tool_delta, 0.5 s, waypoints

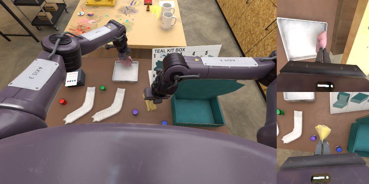R 70 552 237, -13 98 16, 99 12 9, 3. L -97 615 592, 2 94 33, 6 -33 94, 3. Base. Camera 741, 0 89 45, 100 0 0

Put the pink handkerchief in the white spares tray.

R500499500500500500499 L501419533484500499502 B500500500
